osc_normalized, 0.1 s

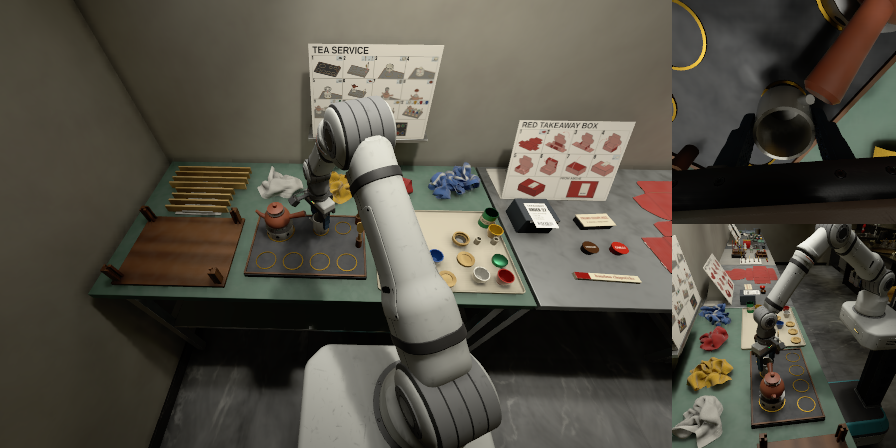R 610 220 71, -1 0 -100, 77 64 -1, 54. Base. Camera -1 152 806, 63 1 -78, 2 -100 0

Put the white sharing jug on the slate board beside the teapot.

[0.000, 0.000, 0.000, 0.000, 0.000, 0.000, -0.18, 0.000, 0.000, 0.000]
